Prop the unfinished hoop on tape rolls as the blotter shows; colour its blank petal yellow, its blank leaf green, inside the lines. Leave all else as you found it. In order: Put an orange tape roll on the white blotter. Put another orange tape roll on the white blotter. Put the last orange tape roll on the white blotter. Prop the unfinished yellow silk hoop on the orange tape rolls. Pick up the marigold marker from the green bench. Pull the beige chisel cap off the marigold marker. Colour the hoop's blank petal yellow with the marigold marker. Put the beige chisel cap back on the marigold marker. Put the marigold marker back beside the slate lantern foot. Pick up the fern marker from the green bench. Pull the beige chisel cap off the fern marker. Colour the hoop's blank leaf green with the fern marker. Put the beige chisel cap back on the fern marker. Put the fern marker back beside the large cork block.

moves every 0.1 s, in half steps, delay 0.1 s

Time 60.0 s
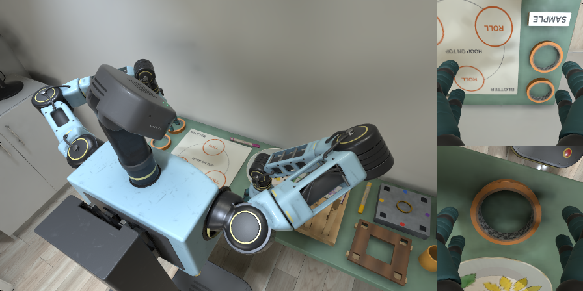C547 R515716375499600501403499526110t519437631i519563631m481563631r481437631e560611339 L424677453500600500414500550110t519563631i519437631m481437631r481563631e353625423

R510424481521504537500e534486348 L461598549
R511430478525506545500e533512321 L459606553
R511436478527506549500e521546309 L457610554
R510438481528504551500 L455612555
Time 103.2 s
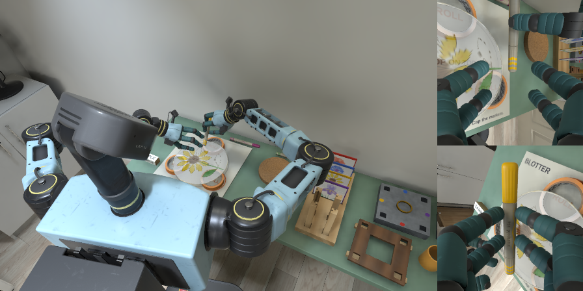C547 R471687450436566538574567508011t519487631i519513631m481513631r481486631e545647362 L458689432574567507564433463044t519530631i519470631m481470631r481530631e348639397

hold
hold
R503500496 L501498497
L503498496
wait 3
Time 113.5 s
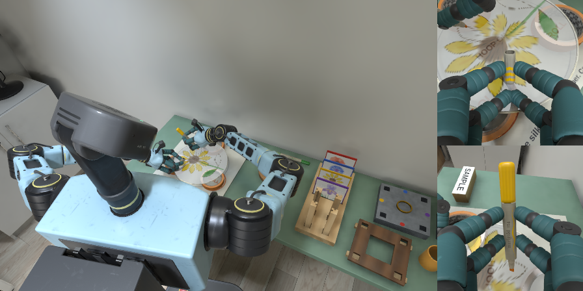C547 R446705454426550544546490588009t519487630i519511631m481513631r481488631e529665366 L434717430574565517522500402005t518510630i519489631m481497630r481506630e335648384

Li501537473
hold
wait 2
R497498495 L502502499
R496498493498502501500
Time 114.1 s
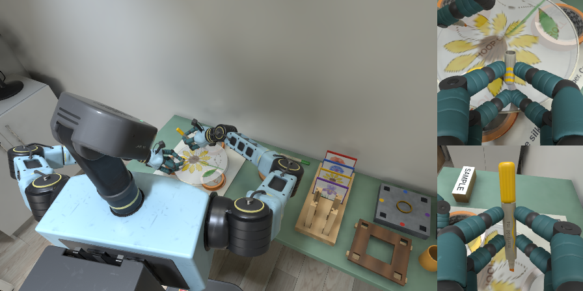C547 R446705454426550544546490588009t519487630i519511631m481513631r481488631e529665366 L434718430574565517522500402005t518510630i519489631m481497630r481506630e335648384

R494500490497502504500 L501504497
R494500490496502505500 L501504497
R496502493
R498502497 L501504497
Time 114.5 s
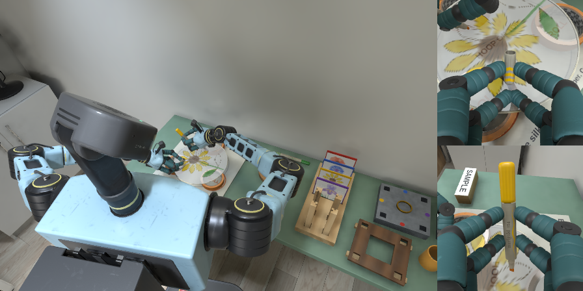C547 R445706452425549544547493588009t519487630i519511631m481513631r481488631e529665366 L434718430574565517522500402005t518510630i519489631m481497630r481506630e335648384

R499504498
R501504497
R501504497
R501504497
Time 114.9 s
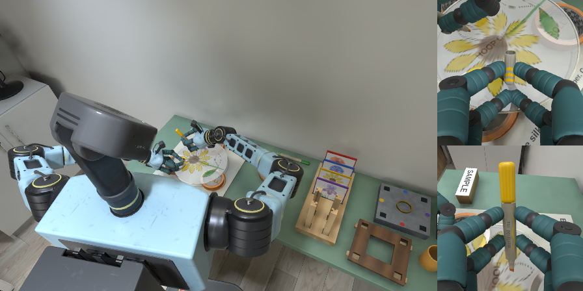C547 R445706452425549544547493588009t519487630i519511631m481513631r481488631e529666365 L434718430574565517522500402005t518510630i519489631m481497630r481506630e335648384

R501504497
R501504497
R501504497
R502504499
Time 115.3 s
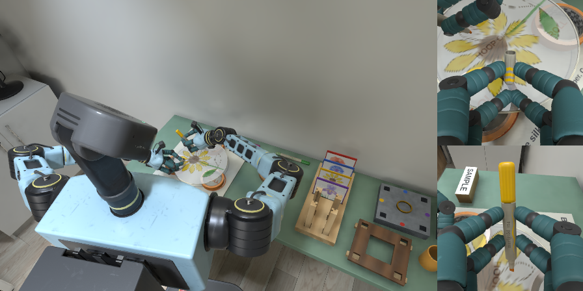C547 R445707452425549544547493588009t519487630i519511631m481513631r481488631e529666365 L434718430574565517522500402005t518510630i519489631m481497630r481506630e335648384

R500504500
R500504500
R499506498
hold
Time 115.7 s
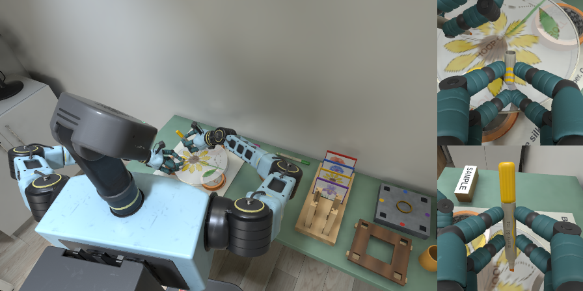C547 R445708452425549544547493588009t519487630i519511631m481513631r481488631e528667365 L434718430574565517522500402005t518510630i519489631m481497630r481506630e335648384

R501504497
R501504497
hold
R501498497
R502498499
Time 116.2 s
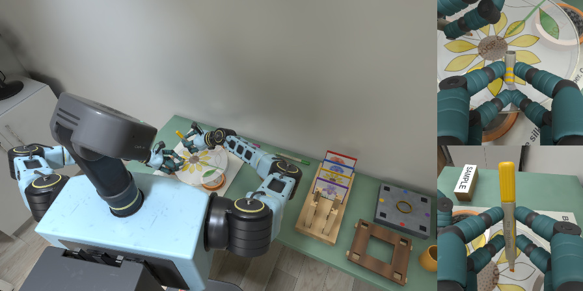C547 R445709452425549544547493588009t519487630i519511631m481513631r481488631e528667365 L434718430574565517522500402005t518510630i519489631m481497630r481506630e335648384

Rt500515493i500472482
hold
hold
hold
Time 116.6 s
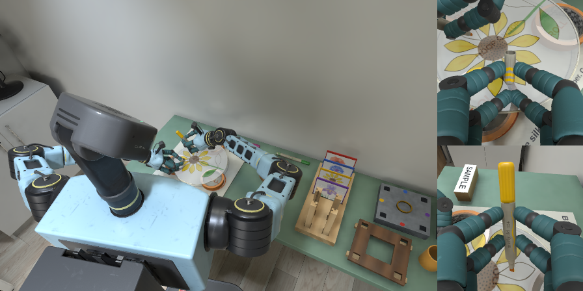C547 R445709452425550544547493588009t519486630i519511630m481512631r481488631e528667365 L434718430574565517522500402005t518510630i519489631m481497630r481506630e335648384

R496500489
R492500482
R494500478
R502500483
R507500492
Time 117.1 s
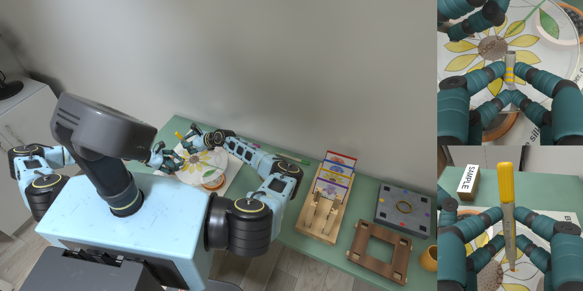C547 R444709450425549544547493588009t519486630i519511630m481513631r481488631e530667364 L434718430574565517522500402005t518510630i519489631m481497630r481506630e335648384

R506500499500500500500
R501500506
R494500510 Lt501479489i499538472
R492500514
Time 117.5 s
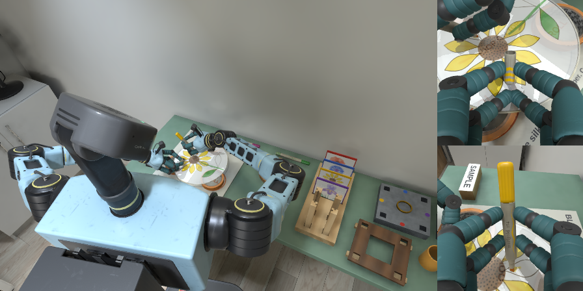C547 R445709450425550544547493588009t519486630i519511630m481512631r481487631e529667365 L434718430574565517522500402005t518510630i519489631m481497630r481506630e335648384

R493500513
R506500503
R516500491
R518500492 L503504496
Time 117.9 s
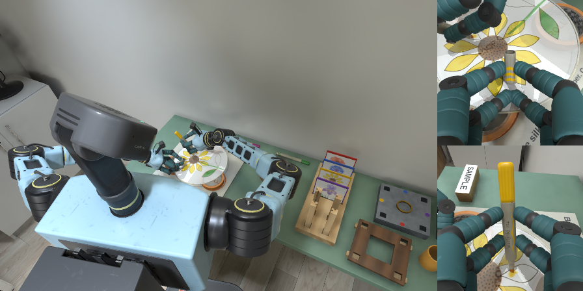C547 R444709452425550544547493588009t519486630i519511630m481512631r481487631e528667366 L434718430574565517522500402005t519510630i519489631m481497630r481506630e335648384

R516500496
R503500505
R492500511
R485500511
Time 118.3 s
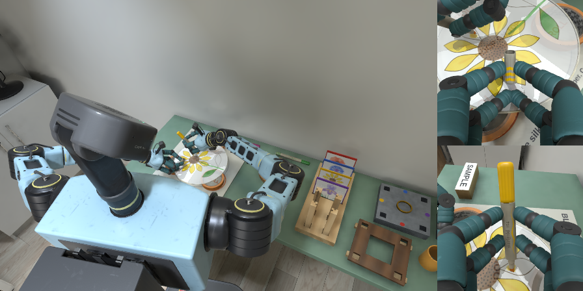C547 R446709452425550544547493588009t519486630i519511630m481512631r481487631e529667365 L434718430574565517522500402005t519510630i519489631m481497630r481506630e335648385

R486500512
R490498510
R496498509
R507500501
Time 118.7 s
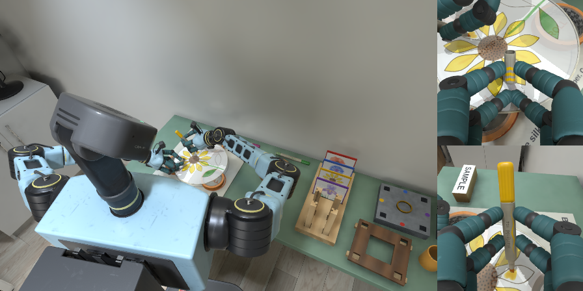C547 R444709454425550544547493588009t519486630i519511630m481512631r481487631e526667366 L434718430574565517522500402005t519510630i519489631m481497630r481506630e335648385

R514500492
R520500487
R522500486t500516494i500473484m500473485r500529483
R518500492
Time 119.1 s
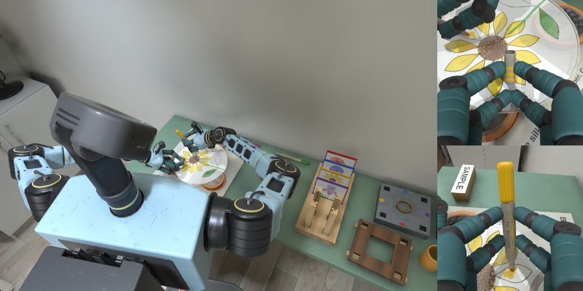C547 R446709453425550544547493588009t519486630i519511630m481512631r481487631e528667365 L434718430574565517522500402005t519510630i519489631m481497630r481506630e335648385

R511500499
R499500507
R489500513
R481500515
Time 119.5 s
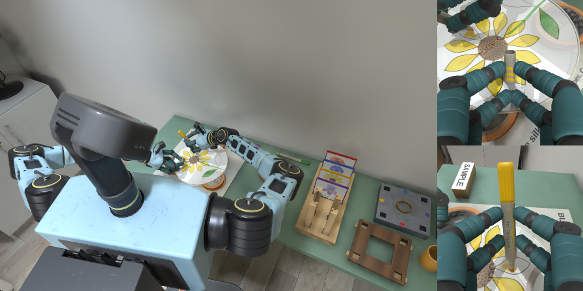C547 R447709453425550544547493588009t519486631i519511630m481512631r481487631e528667365 L434718430574565517522500402005t519510630i519489631m481497630r481506630e335648385

R481498515
R488498511
R498498508
R509500500
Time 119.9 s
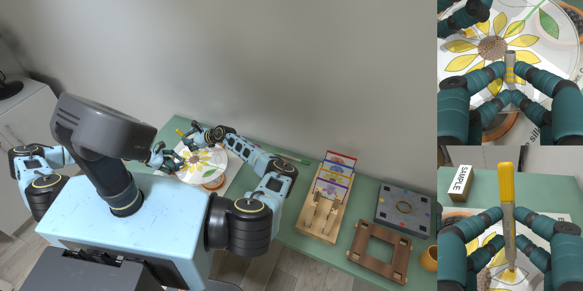C547 R445709455425550544547493588009t519486631i519511630m481512631r481487631e525667367 L434718430574565517522500402005t519510630i519489631m481497630r481506630e335648385

R518500492
R522500486
R522500486
R514500492
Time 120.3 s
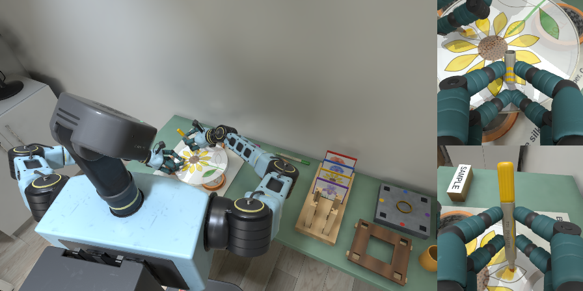C547 R447709455425550544547493588009t519486631i519511630m481512631r481487631e527667365 L434718430574565517522500402005t519510630i519489631m481497630r481506630e335648385

R507500501
R498500508
R490500510
R486498512
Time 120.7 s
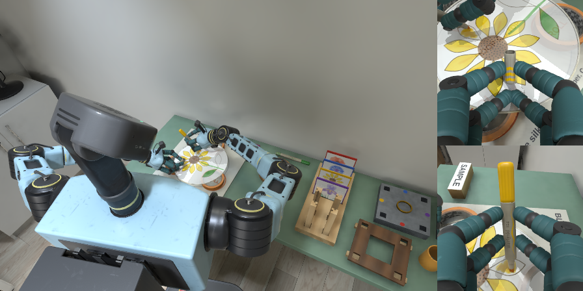C547 R448709455425550544547493588009t519486631i519511630m481512631r481487631e527667366 L434718430574565517522500402005t519510630i519489631m481497630r481506630e335648385

R485498511
R491498509
R501500506
R511500499
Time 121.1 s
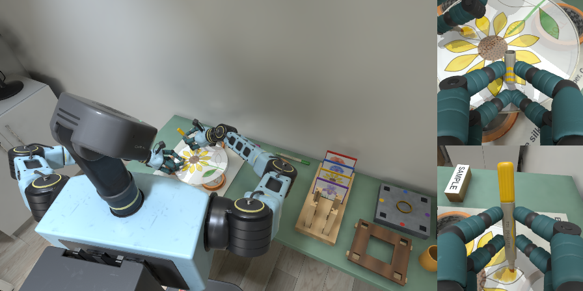C547 R446709457425550544547493588009t519486631i519511630m481512631r481487631e524667367 L434718430574565517522500402005t519510630i519489631m481497630r481506630e335648385

R518500492
R515500494
R510500501
R499500507
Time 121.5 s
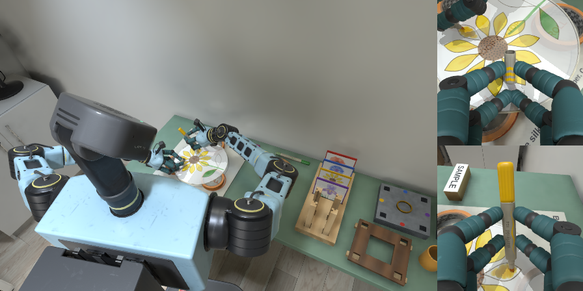C547 R448709457425550544547493588009t519486631i519511630m481512631r481487631e526667366 L434718430574565517522500402005t519510630i519489631m481497630r481506630e335648385

R494500510
hold
R495498503
hold
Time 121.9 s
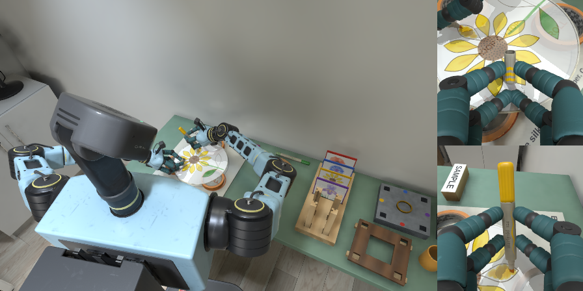C547 R448709458425550544547493588009t519486631i519511630m481512631r481487631e524667367 L434718430574565517522500402005t519510630i519489631m481497630r481506630e335648385

hold
hold
hold
R503500496
R502500495
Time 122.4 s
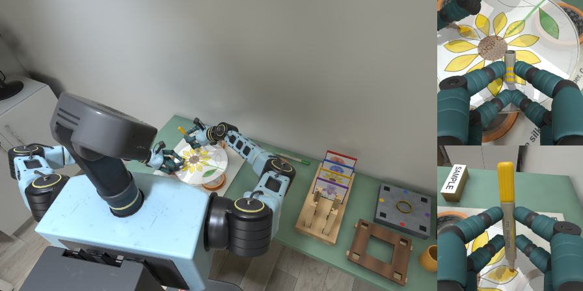C547 R447709458425550544547493588009t519486631i519511630m481512631r481487631e524667367 L434718430574565517522500402005t519510630i519489631m481497630r481506630e335648385

R499500494
R495500491
R490500490
R486500487
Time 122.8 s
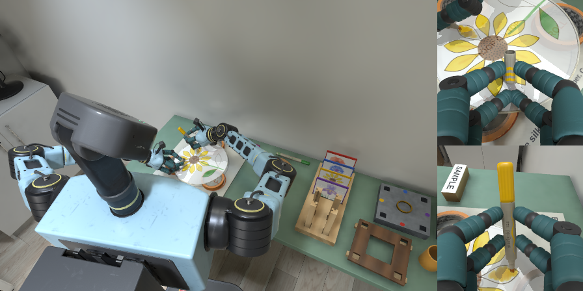C547 R447709458425550544547493588009t519486631i519510630m481512631r481487631e524667367 L434718430574565517522500402005t519510630i519489631m481497630r481506630e335648385

R483500482
R486500478
R489500476
R494500473
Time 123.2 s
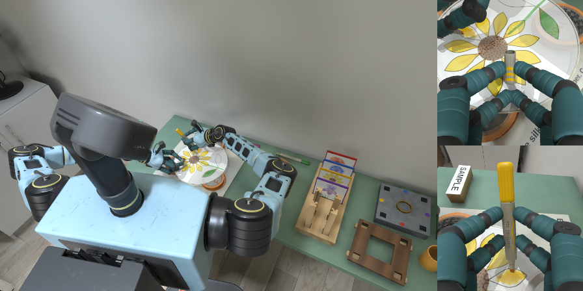C547 R444709455425550544547493588009t519486631i519510630m481512631r481487631e526667366 L434718430574565517522500402005t519510630i519489631m481497630r481506630e335648385

R498500471t500516493i500474485r500530482
R499500470
R501500474
R501500477
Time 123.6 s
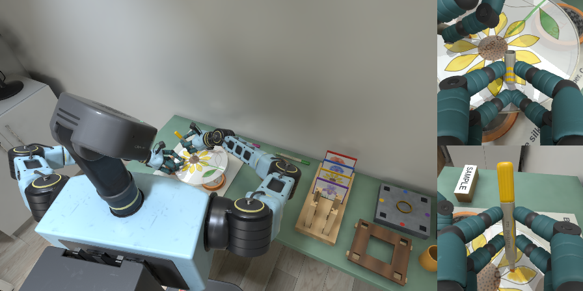C547 R444709451425550544547492588009t519486631i519510630m481512631r481488631e529667365 L434718430574565517522500402005t519510630i519489631m481497630r481506630e335648385

R502500483 Lt499480490i501538471
R501500486
R502500492
R504500495
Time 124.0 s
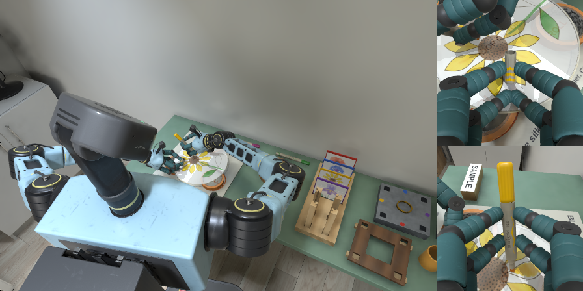C547 R444709449425550544547492588009t519486631i519511630m481512631r481488631e531667364 L434718430574565517522500402005t518511630i519490630m481497630r481506630e335648385

R506500499 Lt501478489i501537472
R509500504
R512500509
R516500512
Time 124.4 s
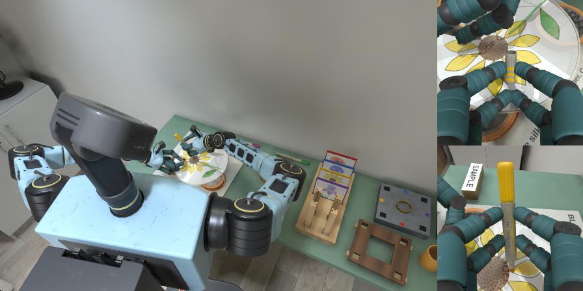C547 R445709449425550544547493588009t519486631i519511630m481512631r481487631e531667364 L434718430574565517522500402005t519511630i519490630m481497630r481506630e335648385

R518500515
R519500517
R515500519
R512500521
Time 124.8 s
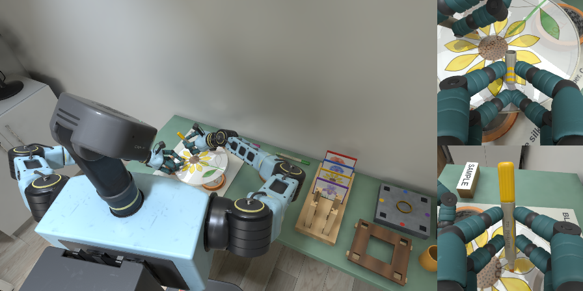C547 R447709451425550544547493588009t519486631i519511630m481512631r481487631e530667364 L434718430574565517522500402005t519511630i519490630m481497630r481506630e335648385

R507500524
R502500524
R499500523
R496498518
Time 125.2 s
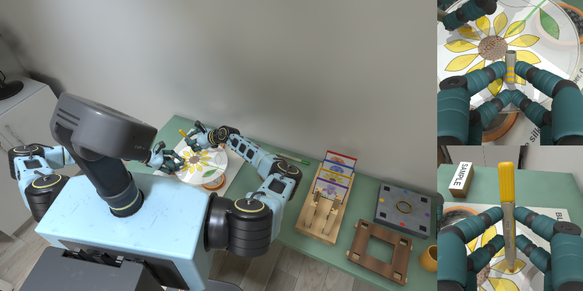C547 R448709455425550544547493588009t519486631i519511630m481512631r481487631e527667366 L434718430574565517522500402005t519511630i519490630m481497630r481506630e335648385

R497498515
R497498511
hold
hold
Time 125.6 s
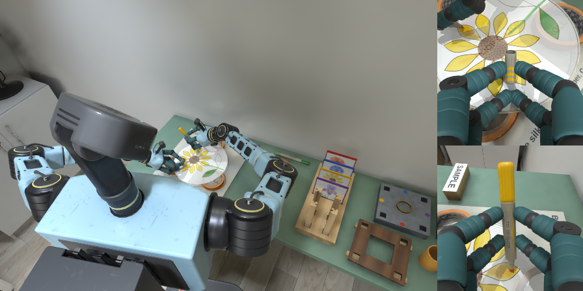C547 R448709458425550544547493588009t519486631i519511630m481512631r481487631e524667367 L434718430574565517522500402005t519511630i519490630m481497630r481506630e335648385

hold
R503500496495504503500
R504500495488508507500
R506500494483512510500
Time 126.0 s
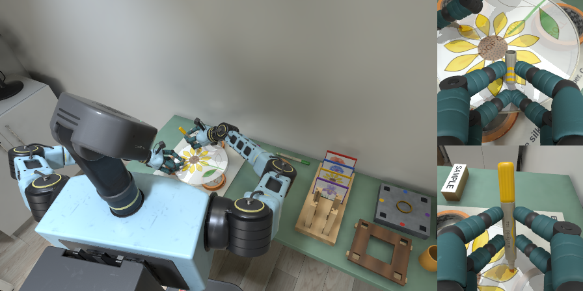C547 R448709458425550544547493588009t519486631i519511630m481512631r481487631e524667367 L434718430574565517522500402005t519511630i519490630m481497630r481506630e335648385

R505500493484512512500
R503500485
R498500476494504506500
R499500473497502502500
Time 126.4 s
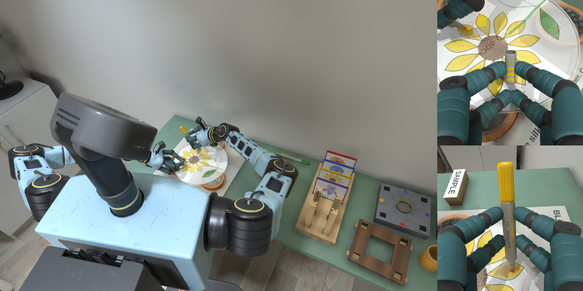C547 R449709457426550545553504585009t519486631i519511630m481512631r481488631e527667366 L434718430574565517522500402005t519511630i519490630m481497630r481506630e335648385

R498500476
R497500483
R494500490
R495500491
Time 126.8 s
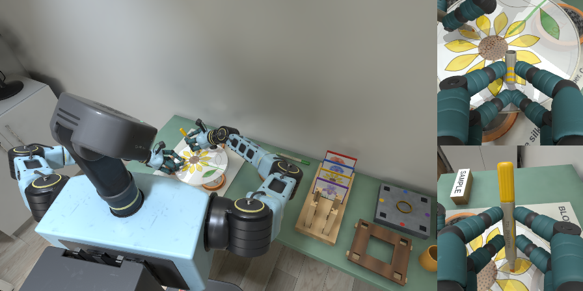C547 R448709454426550544553504584009t519486631i519511630m481512631r481488631e529667365 L434718430574565517522500402005t519511630i519490630m481497630r481506630e335648385

R494500490
R494500490
R492500491 Lt500478488i501536473
R493500492
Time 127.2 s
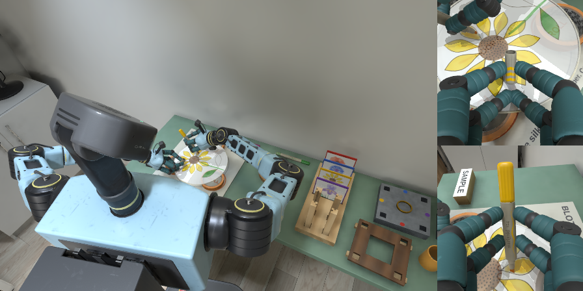C547 R447709452426550544553505584009t519486631i519511630m481512631r481488631e529667365 L434718430574565517522500402005t519511630i519490630m481497630r481506630e335648385

R495500491
R493500488
R489500485
R490500490
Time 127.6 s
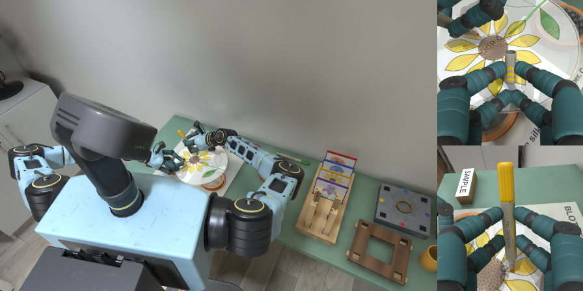C547 R446709451426550544553505584009t519486631i519511630m481512631r481488631e530667364 L434718430574565517522500402005t519511630i519490630m481497630r481506630e335648385

R493500499
R498500508
R499500514
R499500519
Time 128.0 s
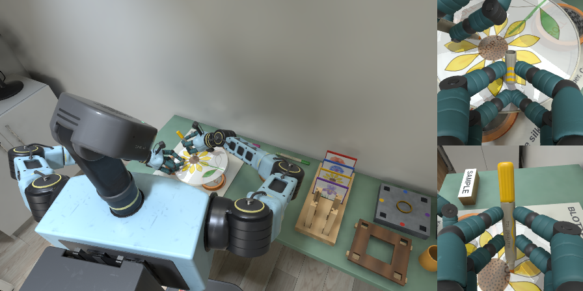C547 R445709451426550544553505584009t519486631i519511630m481512631r481487631e529667365 L434718430574565517522500402005t519511630i519490630m481497630r481506630e335648385

R499500519
R500498521m500474486r500530481
R502498520 Li501536473
R505500520 Li501536473
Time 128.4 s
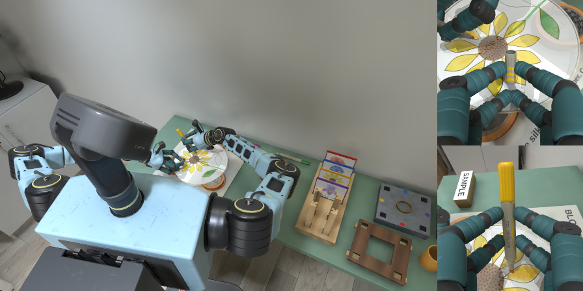C547 R445709454426550544553505584009t519486631i519511630m481512631r481487631e526667367 L434718430574565517522500402005t519511630i519490630m481497630r481506630e335648385

R506500519 Li501536473
R508500518 Li501536473
R512500516 Li501536473
R512500514 Li501536473
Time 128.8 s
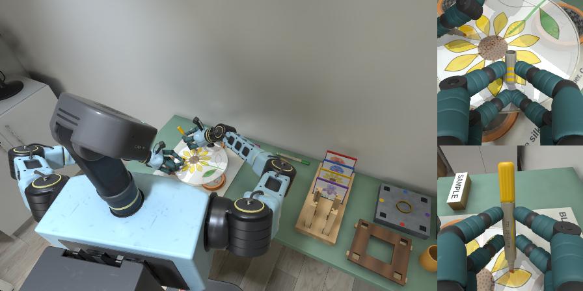C547 R446709458425550544553505584009t519486631i519511630m481512630r481487631e523667368 L434718430574565517522500402005t519511630i519490630m481497630r481506630e335648385

R517500514 Li501536473
R518500511 Li501536473
R517500509 Li501536473
R513500507 Li501536473
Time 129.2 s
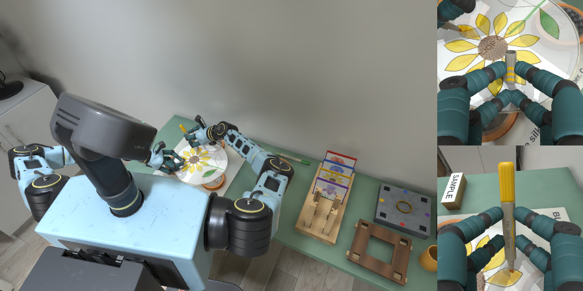C547 R448709460425550544553505584009t519486631i519511630m481512631r481487631e523667368 L434718430574565517522500402005t519511630i519490630m481497630r481506630e335648385

R511500503 Li501536473
R506500499 Li501536473
R503500494 Li501536473
R501500490 Li501536473
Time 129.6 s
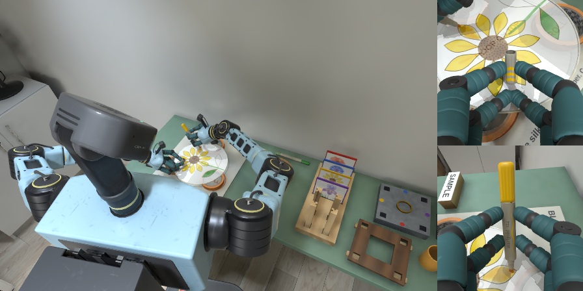C547 R449709461425550544553505584009t519486631i519511630m481512631r481487631e523667368 L434718430574565517522500402005t519511630i519490630m481497630r481506630e335648385

R502500487 Li502536474
R505500484 Li502536474
R504500479 Li502536474
R503500477 Li502536474
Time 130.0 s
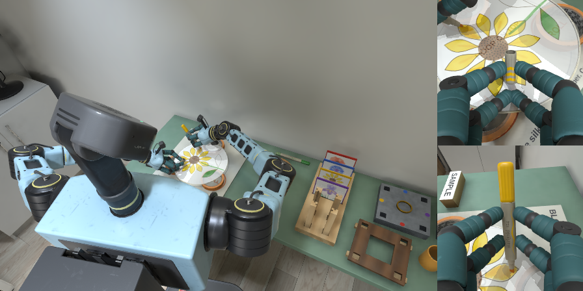C547 R450709459426550544554505584009t519486631i519511630m481512631r481487631e525667367 L434718430574565517522500402005t519511630i519490630m481497630r481506630e335648385

R501500477 Li502536474
R499500478 Li502536474
R496500477 Li502536474
R494500478 Li502536474
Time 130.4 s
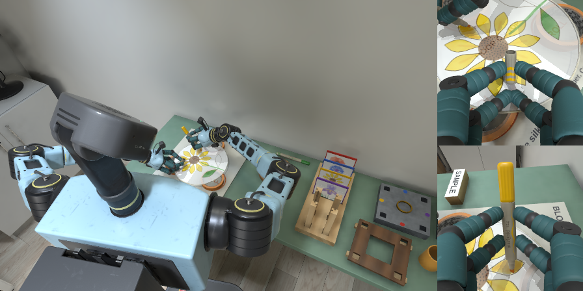C547 R450709456426550545554504584009t519486631i519511630m481512631r481487631e528667365 L434718430574565517522500402005t519511630i519490630m481497630r481506630e335648385

R490500478 Li502536474
R489500481e508496498 Li502536474
R487500482e507494501 Li502536474
R486500483 Li502536474
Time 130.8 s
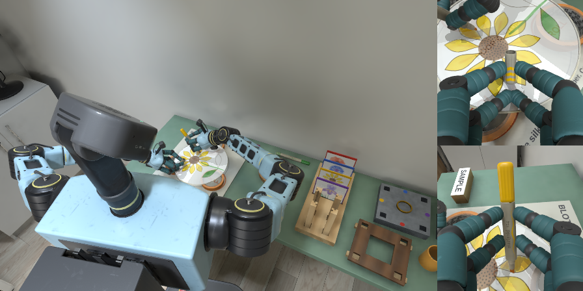C547 R449709453426550544554505584009t519486631i519511630m481512631r481488631e530667365 L434718430574565517522500402005t519511630i519490630m481497630r481506630e335648385

R484500484 Li502536474
R485498485 Li502536474
R486500487 Lt499477488i502536474
R489500488 Li502536474
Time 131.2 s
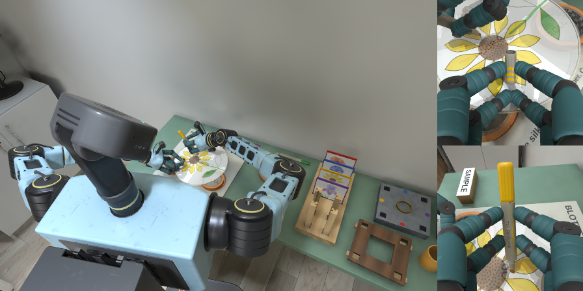C547 R446709451426550544553505584009t519486631i519511630m481512631r481488631e531666365 L434718430574565517522500402005t519511630i519490630m481497630r481506630e335648385

R492500491 Li502536474
R496500493 Li502536474
Li502536474
Li502536474
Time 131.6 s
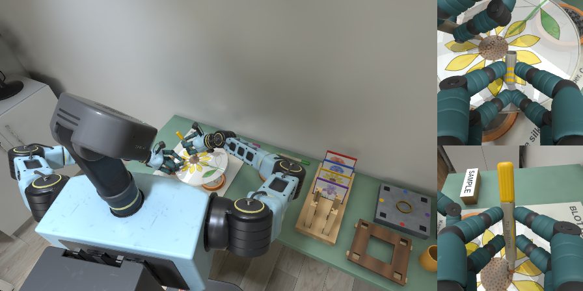C547 R445709449426550544553505584009t519486631i519511630m481512631r481488631e531666365 L434718430574565517522500402005t518511630i519490630m481497630r481506630e335648385

Li502536474
Lt501477488i502536474
Li501536474
R500500500 Li501536474
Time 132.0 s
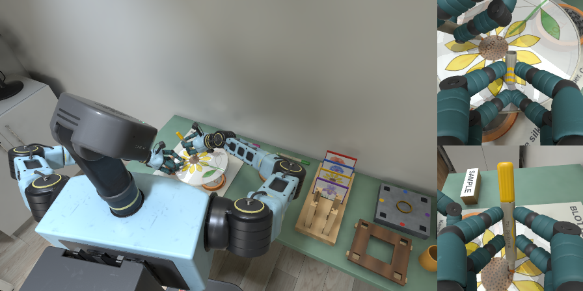C547 R445709449426550544553505584009t519486631i519511630m481512631r481488631e531666365 L434718430574565517522500402005t518511630i519490630m481497630r481506630e335648385

R503500505 Li501536474
R508500509 Li501536474
R511500512 Li501536474
R514498513 Li501536474
